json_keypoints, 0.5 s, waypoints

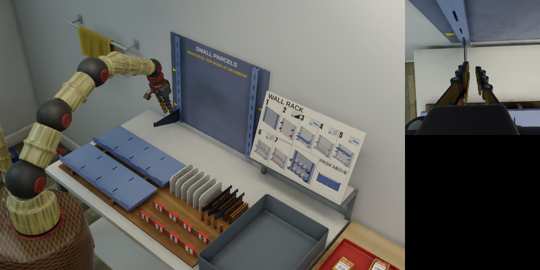R 720 530 160, 30 14 -94, 42 -91 0, 14. Camera 93 -1260 1425, 33 73 -60, 91 -41 1
{"arm": {"points": [683.8, 512.5, 273.0, 712.6, 545.1, 159.9, 726.8, 514.2, 159.7]}}

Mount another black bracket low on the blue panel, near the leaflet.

{"arm": {"points": [694.3, 323.5, 273.3, 722.7, 355.8, 160.0, 736.9, 324.9, 159.9]}}
